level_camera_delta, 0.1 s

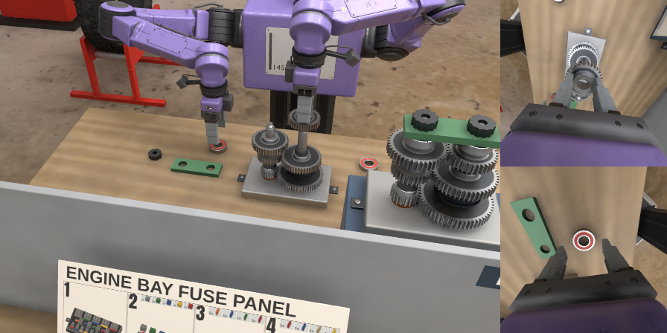R -99 802 1058, 0 100 0, 20 0 98, 66. L 113 633 905, 0 100 0, -20 0 -98, 38. Base. Camera 1662, -1 66 75, 100 1 0

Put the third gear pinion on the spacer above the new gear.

R500503501 L500503500500501500490 B500500500
